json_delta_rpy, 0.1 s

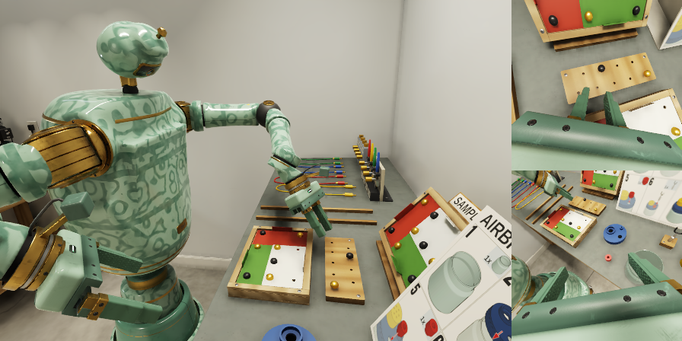R 292 -384 198, 53 52 -67, 70 -72 -1, 110. L 556 13 73, 51 -27 -82, -47 -88 0, 27. Base. Camera 542 -675 474, -22 92 -32, 98 20 -7

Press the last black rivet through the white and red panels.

{"left": {"position": {"x": 18.2, "y": -10.8, "z": -6.2}, "rotation": {"roll": -0.2, "pitch": -0.4, "yaw": -1.1}}}
